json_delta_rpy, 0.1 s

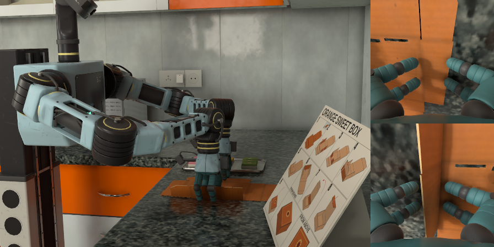R 480 -87 857, 0 -8 -100, 0 100 -8, 35, tips 19 -26 110, 19 25 109, -19 25 109, -19 -27 111. L 479 104 860, 0 -17 -99, 0 99 -17, 38, tips 19 27 111, 19 -27 111, -19 -27 111, -19 27 111. Base. Camera 723 -1339 1283, -23 96 -16, 97 23 -2

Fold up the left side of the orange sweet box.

{"right": {"grip": 0.35}, "left": {"position": {"x": 0.1, "y": -0.1, "z": 3.0}, "rotation": {"roll": -0.6, "pitch": -0.1, "yaw": -0.2}}}
